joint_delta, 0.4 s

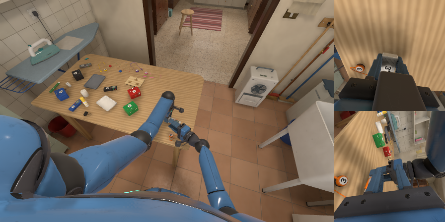R joints -20 0 84 84 -38 8, 519 92 139, 51 84 -16, 18 7 98, 34. L joints -9 31 56 0 -88 85, 609 134 45, -1 0 -100, 97 -24 -1, 37. Torso joints 747. Base. Camera 101 17 863, 57 14 -81, 24 -97 0

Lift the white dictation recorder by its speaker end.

R494509484516507488500 L542540512522402369490 B500500500
